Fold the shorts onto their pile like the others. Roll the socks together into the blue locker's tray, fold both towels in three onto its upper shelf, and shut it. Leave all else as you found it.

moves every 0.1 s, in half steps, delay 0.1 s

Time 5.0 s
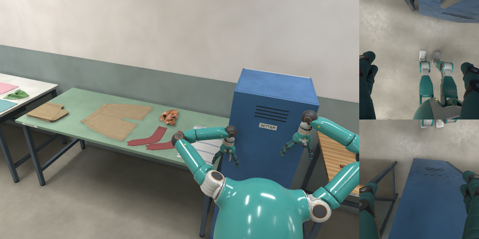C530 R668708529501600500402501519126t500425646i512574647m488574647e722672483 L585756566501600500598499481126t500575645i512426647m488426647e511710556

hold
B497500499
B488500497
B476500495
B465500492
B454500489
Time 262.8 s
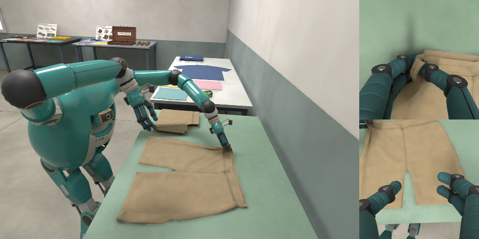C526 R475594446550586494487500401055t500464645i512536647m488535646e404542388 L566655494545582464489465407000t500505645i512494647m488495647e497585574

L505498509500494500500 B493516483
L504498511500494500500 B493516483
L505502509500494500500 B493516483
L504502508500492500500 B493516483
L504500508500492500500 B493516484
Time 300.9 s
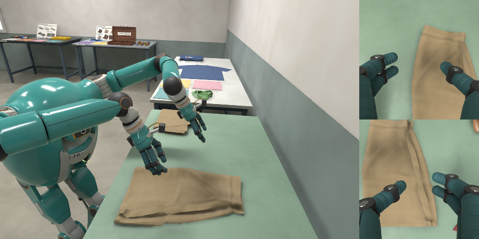C526 R487609400550587497494500400039t500471646i512528647m488528647e401559352 L525609452553585497494500400065t500542645i512459647m488459646e481555528

hold
R504510501498486503500t500492500i500508500m500508500 L494510498496488505500t500502500i500498500m500498500
R510522503492474507500t500485500i500515500m500515500 L490520497494474508500
R512528504491470508500m500513500 L488526496493470509500
R512526504493470509500 L488526496493470509500
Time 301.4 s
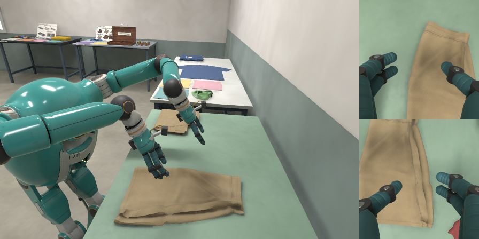C526 R489613400546589501509496401063t500459646i512539647m488539647e403562353 L523613452549587501509496400068t500543645i512458647m488458646e482557525

R510526503493470509500 L487526497493470509500
R512526504493470509500 L485526496493470509500
R512526504493470509500 L487526494493470509500
R512526504494470508500 L488526496491470511500
R510526503494470508500 L488526496491470511500
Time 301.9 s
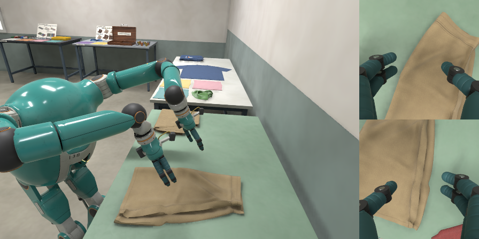C526 R491621401537593507537491408068t500457646i512542647m488542647e408566355 L520621451540592507537491408069t500543645i512458647m488458646e483560521

R510526503493470509500 L487526497493470509500
R512526504491470508500 L487526497493470509500
R512526504491470508500 L488526496493470509500
R512526504493470509500 L490526497493470509500
R512526504493470509500 L488526496491470508500
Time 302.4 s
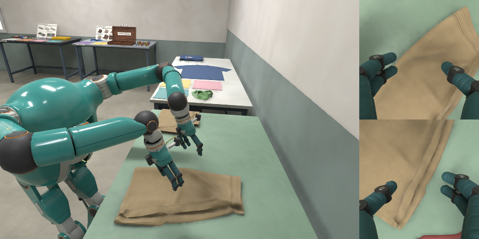C526 R494629403526596509565490425068t500457646i512542647m488542647e414570360 L516628450528596510565489425069t500543645i512458647m488458646e485564518

R512526504494470508500 L487526497491470508500
R512526504493470509500 L487526497493470509500
R511526506493470509500 L487524497493470509500e502508494
R511526506491470508500 L488526498493470509500
R512526504492470507500 L488526498493470509500
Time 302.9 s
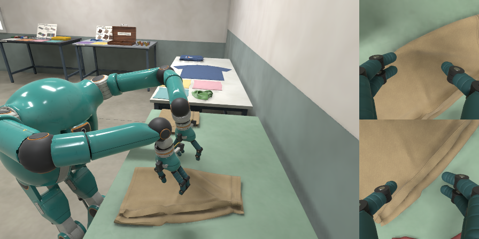C526 R497635404516598508583491445068t500457646i512542647m488542647e420575366 L512635449518598509583490445069t500543645i512458647m488458646e485568516

R513526506492470507500 L488526496491470511500
R512528504493470509500 L487526497491470511500
R511528506493470509500 L487526497493470509500
R511526506491470508500 L488526498491472508500
R512528504491470508500 L487526497491472508500
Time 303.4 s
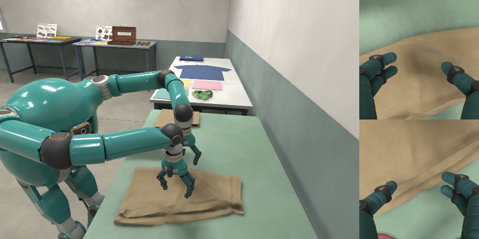C526 R500643405505600504597496474068t500457646i512542647m488542647e427579375 L508643448506600504596496474069t500543645i512458647m488458646e486572517

R513526506493472509500 L487526497493470509500
R511526506494474508500 L490526497493472509500
R507528503495482503500 L493528499495482506500
R503532500 L497530500
R500532500 L500532500
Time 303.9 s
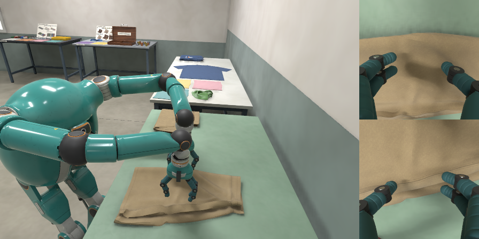C526 R502651406500600500600500490068t500457646i512542647m488542647e431584384 L506651447500600500600500490069t500543645i512458647m488458646e487577519

R498532499 L500534500
R500534500 L500532500
R502532501 L500530500
R500522500 L500522500
R500514500 L500512500
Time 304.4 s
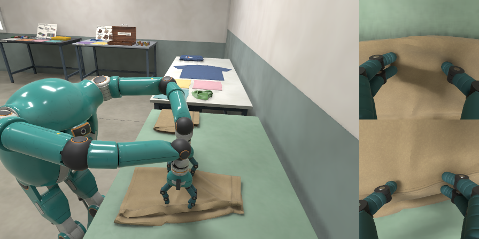C526 R502658406500600500599500490068t500457646i512542647m488542647e431589384 L506658447500600500599500490069t500543645i512458647m488458646e487581518

R501508498 L500508500
R500508500 L500510500
R500508500 L502510501
R500510500 L500508500
R500510500 L500508500
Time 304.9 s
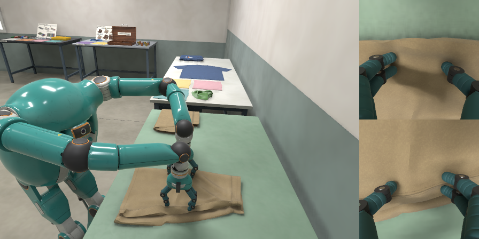C526 R502661406500600500599500490068t500457646i512542647m488542647e431590385 L506660447500600500599500490069t500543645i512458646m488457646e488582518

R500510500 L500510500
Rm500501500 L500510500
Lt500500501
Lm500501501
hold
R500506500t500504500i500496500m500496500 Lt500496500i500504500m500505500
R500508500t500505500i500495500m500495500 Lt500495500i500505500m500505500
Lm500505500
Rt500505500i500495500m500495500 Lt500495500i500505500m500505500
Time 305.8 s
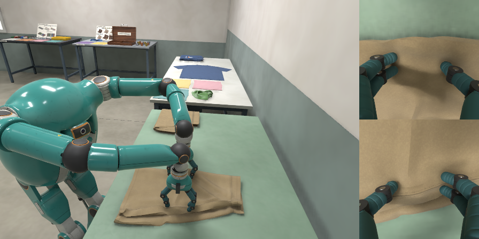C526 R502661406501600500599499490062t500460646i512539647m488538647e431590385 L506660447500600500599500490063t500541646i512461646m488460646e488582518

Rt500505500i500495500m500495500 Lt500495500i500505500m500505500
Rt500505500i500495500m500495500 Lt500495500i500505500
Rt500505500i500495500m500495500 Lt500495500i500505501m500505501
Rt500505500i500495500m500495500 Lt500495500m500505501
Rt500505500i500495500m500495500 Lt500495500i500505500
Rt500505500i500495500m500495500 L502512501t500495500i500505500m500505500
Rt500505500i500495500m500495500 Lt500495500i500505500m500505500
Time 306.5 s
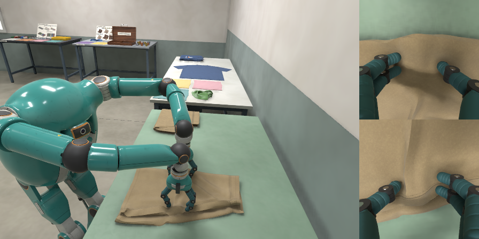C526 R502661406501600500599499490052t500464646i512534647m488532647e431590385 L506660447500600500599500490054t500536646i512466647m488465647e488582518

Rt500505500i500495500m500495500 Lt500495500i500505500m500505500
Rt500506500i500495500m500495500 Lt500495500i500505500m500505500
Ri500494500m500495500 Lt500495500i500505500m500505500
Rt500506500m500495500 Lt500495500i500505500m500505500
Rt500506500i500494500m500495500 Lt500494500i500505500
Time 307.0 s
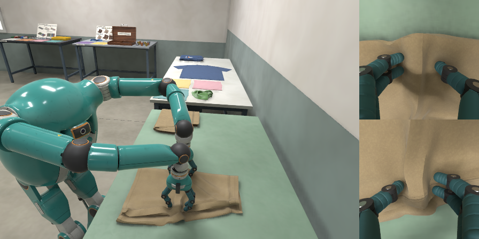C526 R502661406501600500599499490042t500469646i512529647m488527647e431590385 L506660447500600500599500490045t500532646i512470647m488469646e488582518

Rt500506500i500494500m500495500 Li500505500m500505500
Rt500506500i500494500m500495500 L500512503t500494500i500505500
Rt500507499i500494499m500495500 Lt500494500i500505500m500504501
Rt500507499i500494499m500495500 Lt500494500i500505500m500504501
Rt500507499i500494500m500495500 Lt500494500i500505500m500504500
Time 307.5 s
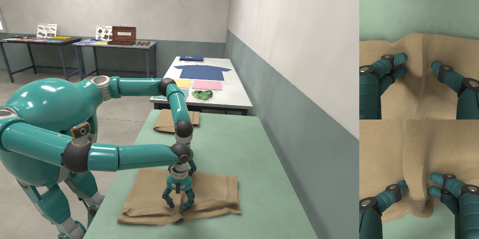C526 R502661406501600500599499490028t500477646i512522646m488520647e431590385 L506660447500600500599500490033t500526646i512476647m488474647e488582518

Rm500495500 Lt500494500i500505500m500505500
Rt500505500i500495500m500495500 Lt500494500i500505500m500505500
Rt500505500i500495500m500495500 Lt500494499i500505500m500505500
Rt500505500i500495500m500495500 Lt500494499i500505500m500505500
Rt500506500i500495500m500495500 Lt500494500i500505500m500505500
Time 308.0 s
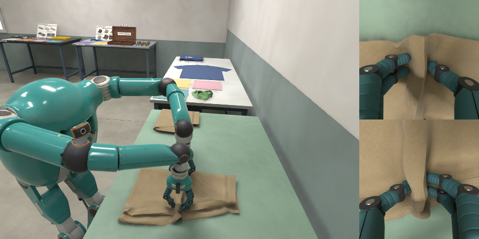C526 R502661406501600500599499490017t500482646i512517647m488515647e431590385 L506660447500600500599500490022t500519646i512481647m488480646e488582518

Rt500506500i500495500m500495500 Li500505500
Rt500506500i500495500m500494500 Lt500495500i500505500m500504500
Rt500502499i500494500m500494500 Lt500500499i500506500m500505501
Ri500494500m500494500 Lm500504500
Ri500493499m500493499 Li500506500m500505500
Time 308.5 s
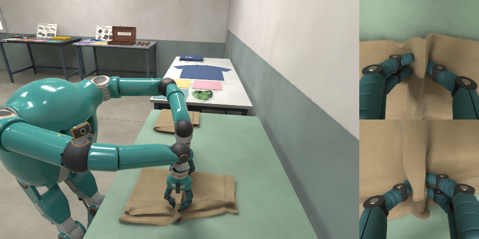C526 R502661406501600500599499490012t500483646i512513647m488511648e431590385 L506660447500600500599500490016t500518645i512486647m488484647e488582518

Ri500493499m500493499 Li500506500m500506500
Ri500498499m500493499 Lt500500501i500506499
Ri500498499m500497499 Li500501499m500505500
Rt500515494i500489496m500489495 Lm500506500
Rt500526487i500480491m500481490
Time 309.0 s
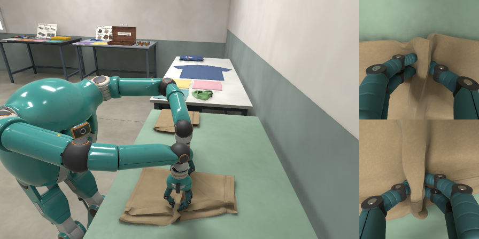C526 R502661406501600500599499490006t500485645i512510647m488507647e431590385 L506660447500600500599500490014t500519646i512488647m488489647e488582518

Rt500532482i500475487m500476486 Lt500492497i500506498m500506498
Rt500529483i500477488m500477487 Lt500481491i500515494m500513493
Rt500528484m500478488 Lt500471485i500522490m500521489
Lt500472485i500522489m500521489
hold
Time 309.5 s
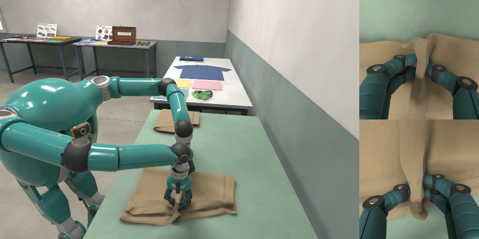C526 R502661406501600500599499490003t500487645i512508646m488506646e431590385 L506660447500600500599500490005t500514644i512492645m488492645e488582518

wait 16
R498502499 L500504503
R498494499 L500496503
R500488500 L502492501
R500484500 L502488501
R500482500 L502484501
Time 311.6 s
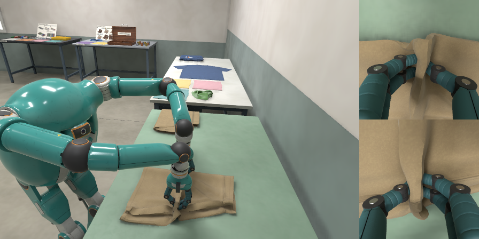C526 R502660406500600500599500490003t500487645i512508646m488506646e431589384 L506658447500600500599500490004t500513644i512492645m488492645e487581518

R501482498 L502482501e498484499
R501482498 L500482500
R498484499 L500484500
R497484500 L499486502
R500482500 L500482500
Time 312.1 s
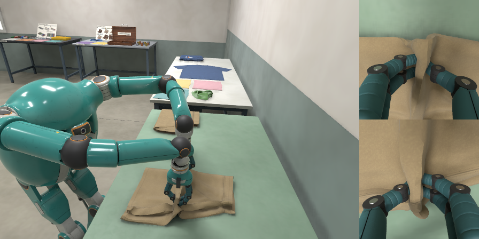C526 R502655406500600500599500490003t500487645i512508646m488506646e431586384 L506654447500600500599500490004t500513644i512492645m488492645e487578518

R500474500 L500474500
R500464500500500497500 L500464500
R499458502 L500458500
R498460499500500497500 L499460502
R498460499501500496500 L500460500
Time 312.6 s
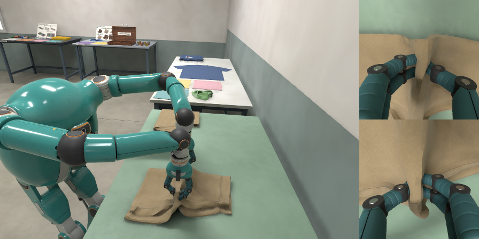C526 R502646406502600499599498490003t500487645i512508646m488506646e430581382 L506645447500600500599500490004t500513644i512492645m488492645e487574519

R498460499501500496500 L500460500
R499458502500500497500 L500460500
R499458502500500497500 L500458500
R498460499500500497500 L500460500
R498460499500500497500 L500460500
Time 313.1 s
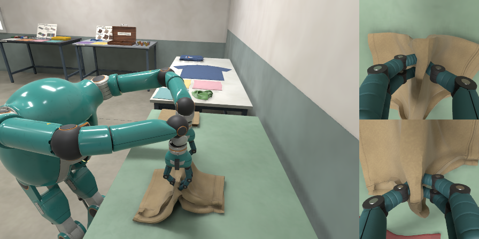C526 R502633406506600499599494490003t500487645i512508646m488506646e428575380 L506632447500600500599500490004t500513644i512492645m488492645e486569520

R500458500501500496500e491468495 L500458500
R500462500501500496500e491470495 L500462500
R500476500e496484499 L500476500
hold
hold
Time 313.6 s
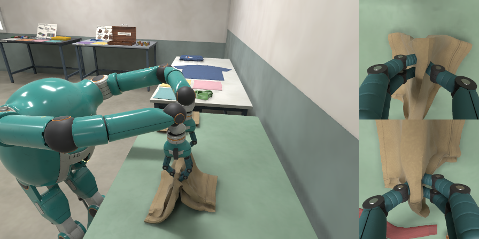C526 R502626406509600500599491490003t500487645i512508646m488506646e427569379 L506625447500600500599500490004t500513644i512492645m488492645e485566520

hold
hold
hold
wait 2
R498482499498502499500 L500482500500502497500
R497462498 L500464497499502494500
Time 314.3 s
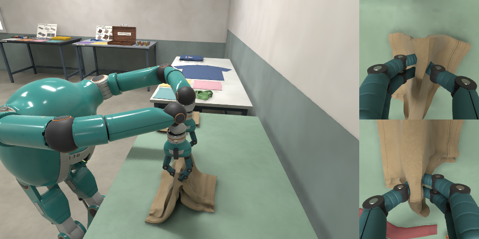C526 R502623406509600499599491489003t500487645i512508646m488506646e427569379 L506622447501600500599499489004t500513644i512492645m488492645e485565520

R495452496500502497500 L500454497499502492500
R495456496500502497500 L500458497499502492500
R498456496500502497500 L501456496498502493500
R498458496500504497500 L501456496498502493500
R497456498500504497500 L501456496499502492500
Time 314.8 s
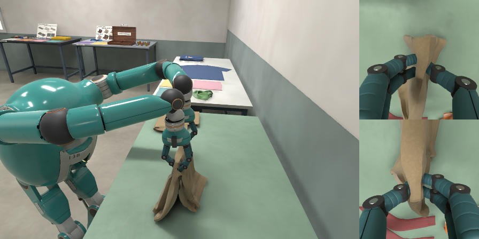C526 R501611405512599498598488487003t500487645i512508646m488506646e425563379 L507611446508600498599491487004t500513644i512493645m488492645e483559520

R495456496500502497500 L500458497501502493500e491474495
R497456498500502497500 L501458496501504493500e490474497
R494458495498504496500 L501458493499504492500
R487464484498510493500 L499464482497510490500
R479468475496516489500 L502468468496516489500
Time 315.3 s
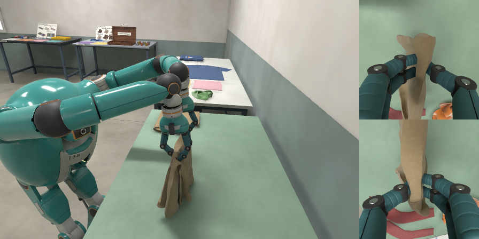C526 R500601403515599497597484483003t500487645i512508646m488506646e422557378 L507601444515599497597484483004t500514644i512493645m488492645e481553518

R475474470496518486500 L503474461496520486500
R474474469496520486500 L503474461496520486500
R474474472497520488500 L502474463496520486500
R476474473497520488500 L500476464496520486500
R474476472497520488500 L502476463496520486500
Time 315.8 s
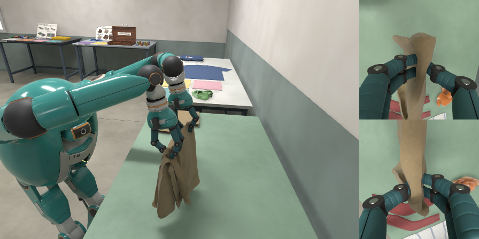C526 R493594394527595489589470465003t500487645i512507646m488506646e413552367 L508593432527596489589471465004t500514644i512493645m488493645e480551512

R476476473496518489500 L503476464494518488500
R484484482498512493500 L500482477496512492500
L499494494
L502500501
hold
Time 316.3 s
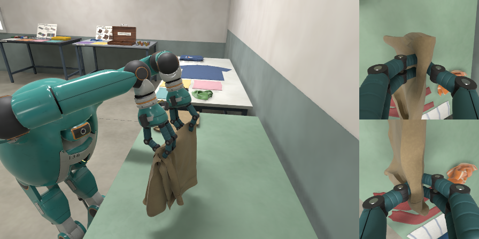C526 R490591391531594486585466459003t500487645i512507646m488506646e408550363 L508590428531594485585466459004t500514644i512493645m488493645e479550510

hold
hold
hold
hold
hold
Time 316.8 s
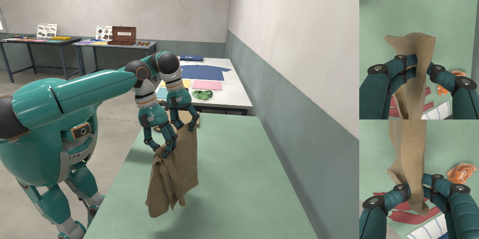C526 R490591391531594486585466459003t500487645i512507646m488506646e408550363 L508590428531594485585466459004t500514644i512493645m488493645e479550510

hold
B500501500
B499503501
B498506502
B497509504
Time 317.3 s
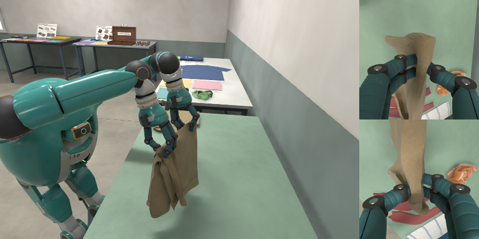C526 R491591393531594486585466460003t500487645i512507646m488506646e409550365 L509590431531594485585466460004t500514644i512493645m488493645e479550512

B496511505
B495514506
B495516506
B494519507
B493521509
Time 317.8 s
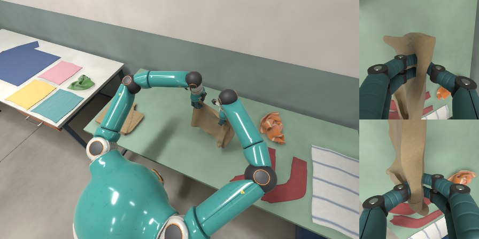C554 R556673379522594526562466571003t500487645i512507646m488506646e562632292 L526672406522594526562466571004t500514644i512493645m488493645e440632400

B492524510
R498498499501500498500 B491526510
B490528511
B489529512
B489531513
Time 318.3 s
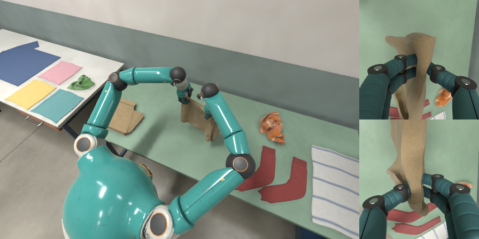C554 R537673389522594527559466573003t500487645i512507646m488506646e548632302 L505672415521594527559466573004t500514644i512493645m488493645e421632405

B489534514
B488535514
B487536515
B487536515
B487537515
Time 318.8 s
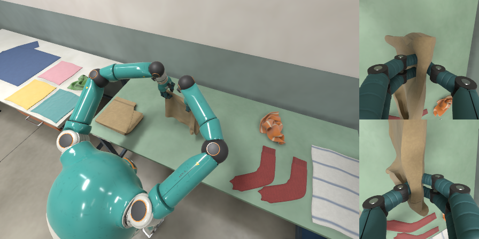C554 R514673401520594528555466576003t500487645i512507646m488506646e527632315 L481672425520594528555466576004t500514644i512493645m488493645e395632411

B487539516
B487540516
B486540516
B486540516
B486539516
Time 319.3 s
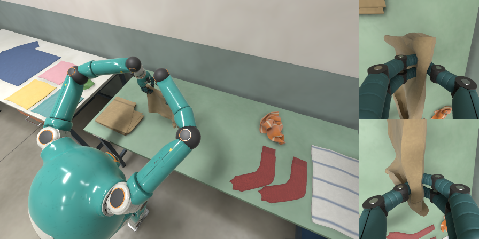C554 R486673413519594529550466579003t500487645i512507646m488506646e504632329 L451672436518594529551466579004t500514644i512493645m488493645e366632416

B486539516
B486538516
B487538515
B487537515
B488536515
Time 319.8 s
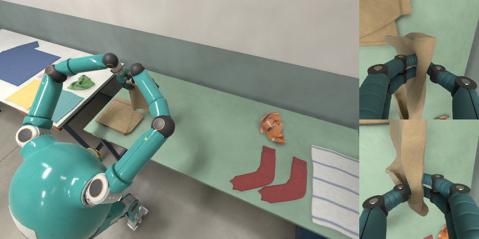C554 R454673424517594530545466582003t500487645i512507646m488506646e480632340 L418672445516594530545466582004t500514644i512493645m488493645e337632419

B488535515
B488534513
B489532513
B490530512
B490528512
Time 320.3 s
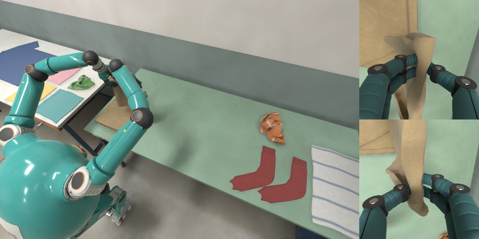C554 R430673432515594531541466584003t500487645i512507646m488506646e459632349 L392672450515594531541466584003t500514644i512493645m488493645e313632421

B491527511
B492524510
B493522509
B493520508
B494517507
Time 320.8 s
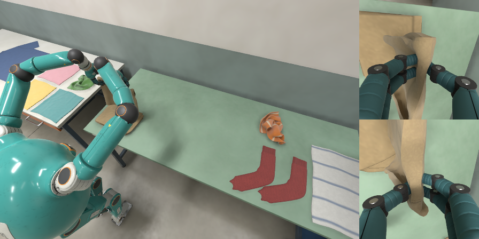C554 R412673436514594531538466586003t500487645i512507646m488506646e444632355 L374672453514594531538466586003t500514644i512493645m488493645e295632421

B495514505
B496512504
B497509504
B498506503
hold
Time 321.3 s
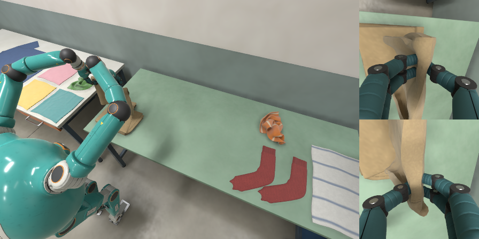C554 R405673438514594532537466586003t500487645i512508646m488506646e437632357 L367672454514594531537466586003t500514644i512493645m488493645e287632421

hold
hold
hold
hold
hold
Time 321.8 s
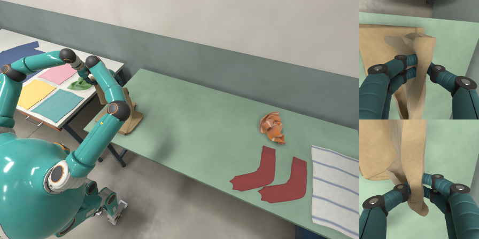C554 R405673438514594532537466586003t500487645i512508646m488506646e437632357 L367672454513594531537466586003t500514644i512493645m488493645e287632421

hold
hold
hold
hold
hold
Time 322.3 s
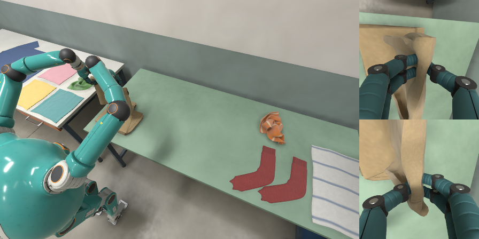C554 R405673438514594532537466586003t500487645i512508646m488506646e437632357 L367672454513594531537466586003t500514644i512493645m488493645e287632421

hold
hold
hold
R508500518505500498500 L508500518505500498500
R518500535508500497500 L518502535508500497500
R522502543510500495500 L522502543510500495500
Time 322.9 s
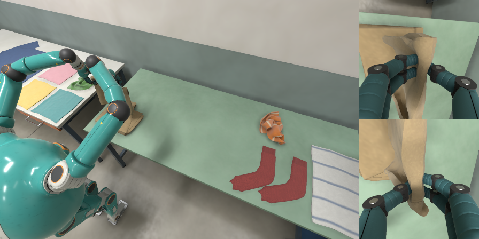C554 R407673441515593534536463585003t500487644i512508646m488506646e436633358 L369672458515593534537463585003t500514644i512493645m488493645e289633421

R522502543512500496500 L522500543512500496500
R521500540512500496500 L521500540511500494500
R523500541510500495500 L521500540511500494500
R522500543511500494500 L520502542511498494500
R520502542511500494500 L520502542510498495500
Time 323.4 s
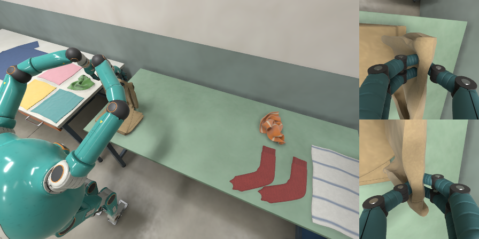C554 R413673454519588543535453581003t500487644i512508646m488506646e434635362 L375673470519588543534453581003t500514644i512494644m488493645e294635422

R523500541512500496500 L520502542512500496500
R523500541512500496500 L520500542513500494500
R520500542511500494500 L523500541511500494500
R520504538510500495500 L520502538510500495500
R509516516 L509516516
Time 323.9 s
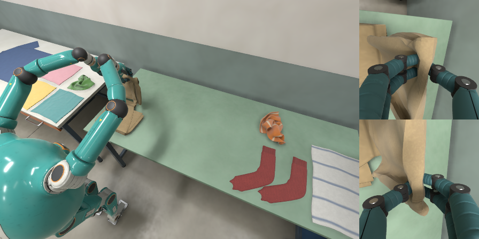C554 R418674464522583551533445577003t500487644i512508646m488506647e430638365 L380673480522583551532445577003t500514644i512494644m488493645e300638422

R500526496 L498526495
R494530483500500500500 L492530482498500499500
R490530481497500501500 L490530481497500501500
R492532482 L492532482497500501500
R494532483497500501500 L492534482497500501500
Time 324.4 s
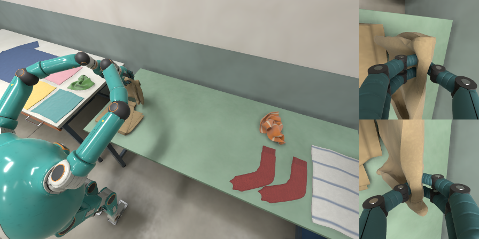C554 R417682462522583551533445577003t500487644i512508646m488506647e435641364 L379681478522583551533445577003t500514644i512494644m488493645e296641423

R492528477496500500500 L489528479495500502500
R489522474495500502500 L489520474495500502500
R488520472495500502500 L488518472495498502500
R488520470495500502500 L486520471495500502500
R488520472495500502500 L488520472495500502500
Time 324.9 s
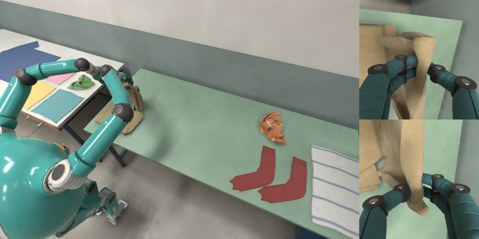C554 R415688456520585548534448579003t500487644i512508646m488506647e438642361 L377687472520586548533448579003t500514644i512494644m488493645e292642425

R488518472492500503500 L488520472495500502500e487496501
R488518472 L488520472495500502500
R488520472495500502500 L488518472493500502500
R489524472495500502500 L488522472493500502500
R489524474495500502500 L489524474495500502500
